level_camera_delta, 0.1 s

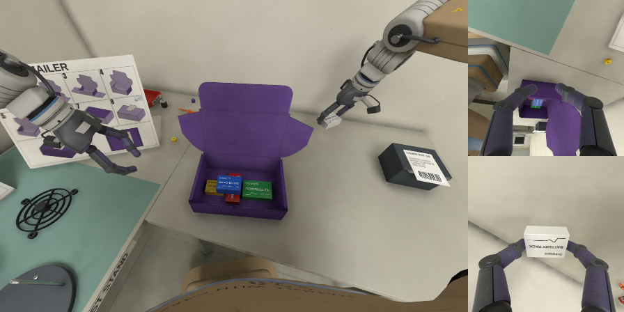R 340 383 487, -11 97 23, -90 0 -43, 59, tips 0 -38 146, 0 38 146. L -250 331 257, 42 91 7, -15 0 99, 30, tips 0 24 146, 0 -23 147. Base. Head -9 50. Camera 1273, 0 77 63, 100 0 0

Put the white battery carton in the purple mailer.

R500489499499500500485t500517497i500475495 L500500500500500500501i500500500 B500500500 E501500
